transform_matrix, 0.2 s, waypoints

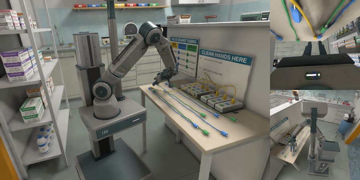R -48 458 758, -76 -5 -65, 7 -100 -1, 24. Base. Camera 884 -295 1193, -79 48 -37, 53 84 -5
matrix: 0.650 0.073 -0.757 -0.048 0.056 -0.997 -0.048 0.458 -0.758 -0.012 -0.652 0.758; gripper: 0.024
base: 0.000 0.000 0.000

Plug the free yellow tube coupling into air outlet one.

matrix: 0.642 0.053 -0.765 -0.049 0.045 -0.998 -0.032 0.458 -0.765 -0.014 -0.644 0.755
